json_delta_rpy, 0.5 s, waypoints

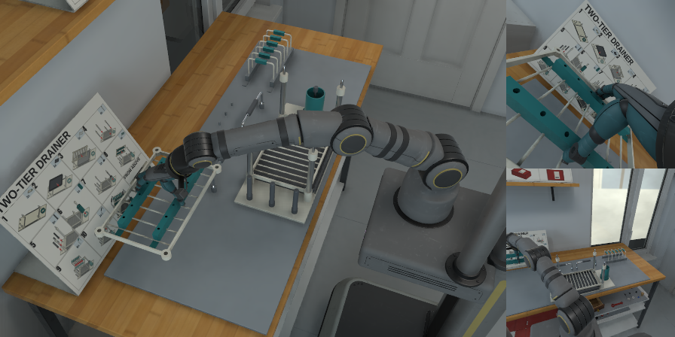R 653 271 178, 3 1 -100, 100 0 3, 81, tips 13 -18 99, 18 95 101, 4 94 103. Base. Camera 161 926 1141, 24 -63 -74, -93 -36 0

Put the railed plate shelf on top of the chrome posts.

{"arm": {"position": {"x": -26.0, "y": -46.4, "z": 96.2}, "rotation": {"roll": 0.7, "pitch": -0.3, "yaw": 0.0}, "thumb": {"thumb_x": -1.5, "thumb_y": 4.8, "thumb_z": 1.8}, "index": {"index_x": -0.3, "index_y": -10.2, "index_z": 3.4}, "middle": {"middle_x": 0.0, "middle_y": -7.5, "middle_z": 1.2}}}
